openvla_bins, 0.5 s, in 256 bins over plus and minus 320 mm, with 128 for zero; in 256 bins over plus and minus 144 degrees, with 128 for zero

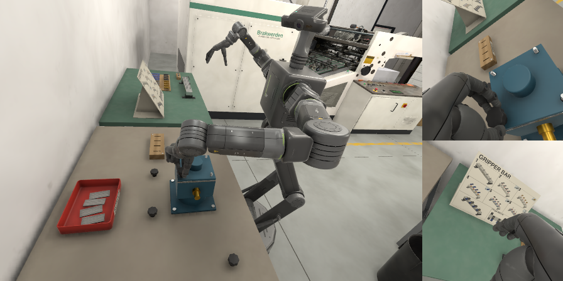R 36 -488 1268, -13 83 54, -99 -12 -5, 96, tips 15 -12 123, 21 106 124, 4 106 125, -13 107 122, -28 104 102. L -94 98 670, -14 83 54, 38 54 -75, 23, tips 15 -28 124, 24 -65 125, 6 -66 125, -10 -43 56, -22 -42 51. Base. Camera 641, 13 -83 -54

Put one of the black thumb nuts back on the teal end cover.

128 128 128 128 128 128 255 128 128 128 128 128 128 128 128 128 128 128 128 128 128 128 128 128 128 121 175 158 22 129 128 128 128 128 128 128 128 128 128 128 128 128 128 128 128 128 128
